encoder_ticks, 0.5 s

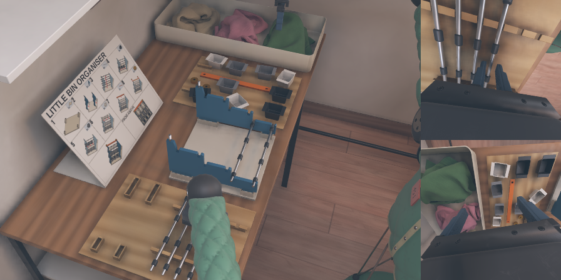R joints 17 103 -1 104 106 -102 14, 560 -690 259, 0 0 -100, 0 100 0, 110. L joints 106 40 -108 115 -82 78 -28, 683 100 39, 0 0 -100, -98 18 0, 22. Torso joints 486. Camera 554 723 1105, 12 -67 -73, -98 -18 0
2237,3220,2033,3236,3256,893,2208,110,3257,2499,823,3357,1118,2936,1732,22,486

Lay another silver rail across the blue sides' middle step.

2239,3220,2033,3236,3256,893,2208,110,3247,2498,818,3358,1103,2928,1736,22,486
